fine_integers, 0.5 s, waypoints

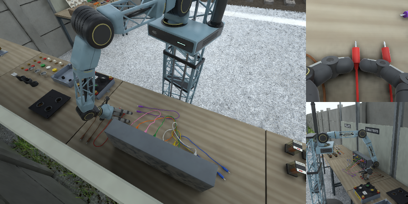R 560 -79 9, -67 -7 -74, -21 97 10, 9, tips 0 -18 157, 30 125 157, 0 14 160, -30 126 156. Camera 780 546 855, -43 -46 -78, -70 71 -3
56004,-7935,850,3087,-23855,-243,860,0,-1782,15741,3034,12465,15706,0,1408,15974,-3034,12567,15605

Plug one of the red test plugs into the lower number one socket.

56123,-7790,1625,3079,-23836,-255,0,0,-1404,15648,3034,12365,15706,0,971,15807,-3034,12363,15809
